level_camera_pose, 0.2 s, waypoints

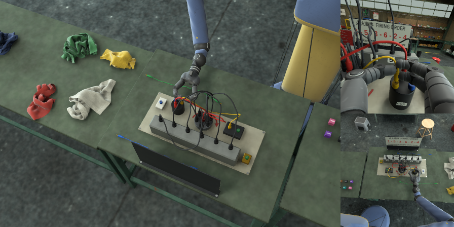R -95 1638 951, -42 13 -90, -91 -5 42, 0, tips 0 -13 157, 15 6 159, -15 13 160. Base. Camera 2623, -8 88 47, 100 9 0
R476909488458513410409495542000t500500500i500500500m500500500 B500500500

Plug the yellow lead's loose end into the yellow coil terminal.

R476910488458513410409495542000t500516490i500487492m500485492
